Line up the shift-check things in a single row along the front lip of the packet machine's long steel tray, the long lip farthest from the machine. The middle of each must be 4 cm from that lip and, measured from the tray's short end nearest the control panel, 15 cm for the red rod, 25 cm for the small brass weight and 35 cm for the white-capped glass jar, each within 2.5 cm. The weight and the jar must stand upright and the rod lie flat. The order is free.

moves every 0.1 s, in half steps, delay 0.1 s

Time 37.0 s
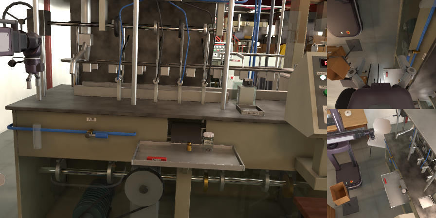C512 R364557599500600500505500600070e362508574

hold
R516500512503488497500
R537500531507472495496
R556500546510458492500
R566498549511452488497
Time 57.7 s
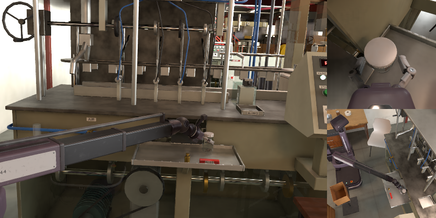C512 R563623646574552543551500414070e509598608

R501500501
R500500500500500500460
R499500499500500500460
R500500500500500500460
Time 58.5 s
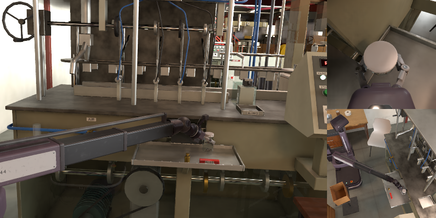C512 R564623646574552543551500414054e509598608

R500500500500500500490
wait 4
R500494500503500497500
R500488500504500493500
R500484500505500491500
R499484501505500491500
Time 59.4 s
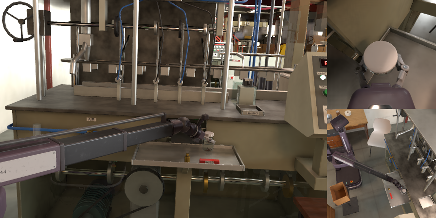C512 R564622646575549544551500414054e508598607

R500488500
R500494500
R500498500501500499500
R500500500
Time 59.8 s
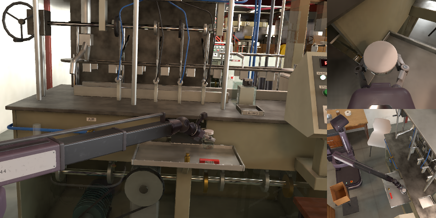C512 R564620646577545545551500414054e508598607

hold
R498498496
R493496480
R484494461501502499500
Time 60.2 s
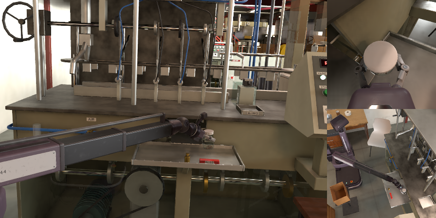C512 R563620646577545545551500414054e507598606

R459494441
R433498431500502497500
R416498432500502497500
R409500436501502499500
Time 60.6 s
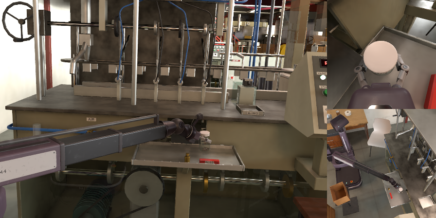C512 R553619633578544544550500413054e494598592

R408500441
R409500439500502500500
R408502438
R408502441499502501500
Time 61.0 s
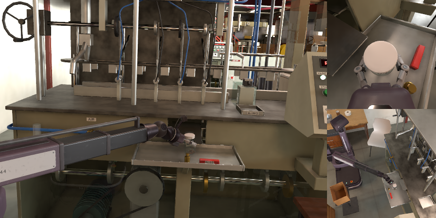C512 R533619619579543544548500413054e474598579

R409506442497502503500
R412510445497502506500
R433514458495502509500
R456518471493502510500
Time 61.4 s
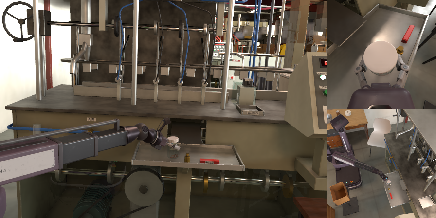C512 R513620607578546542547500412054e457598568

R480516487496500510500
R491512495498500509515
hold
hold
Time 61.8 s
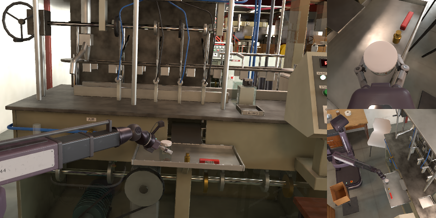C512 R509623604575552540547500412056e455598567

hold
hold
hold
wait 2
R485498492
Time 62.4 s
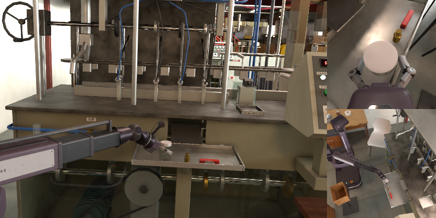C512 R509623604575552540547500412069e455598567

R465496482500500497500
R438496468
R420496457501500499500
R413496453501500499500
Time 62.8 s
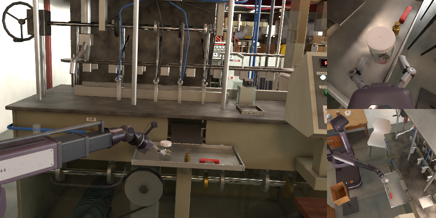C512 R497623598576551540547500412069e443598560

R419498456
R438500468
R462500479500500500500
R484500491
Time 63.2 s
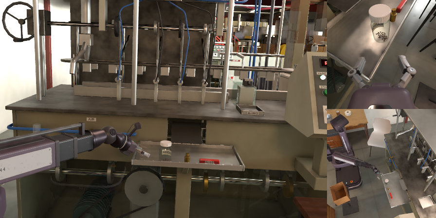C512 R483622590576550540547500412069e430598552

hold
hold
hold
hold
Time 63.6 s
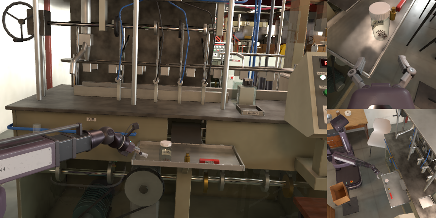C512 R483622590576550540547500412069e430598551

hold
hold
hold
hold
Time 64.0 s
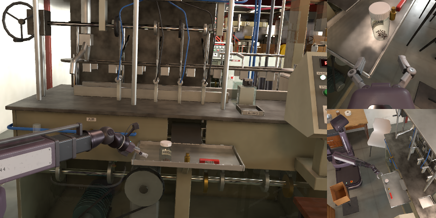C512 R483622590576550540547500412069e430598551

hold
hold
hold
hold
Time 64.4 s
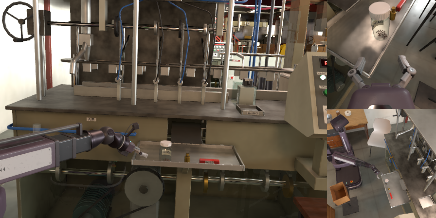C512 R483622590576550540547500412069e430598551

done
